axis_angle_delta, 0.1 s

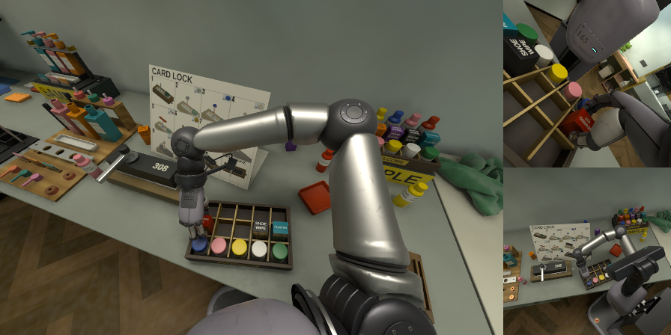R 304 65 72, 1 -1 -100, -96 28 -1, 37, tips 13 14 104, 20 64 105, 6 64 105, -8 34 52. Base. Head -13 52. Camera 124 -17 492, 60 -14 -78, -22 -98 0

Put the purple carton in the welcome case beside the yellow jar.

position: 0.0 0.0 0.6; thumb: 0.0 0.0 0.0; index: 0.0 0.0 0.0; middle: 0.0 0.0 0.0; ring: 0.0 -0.1 0.3
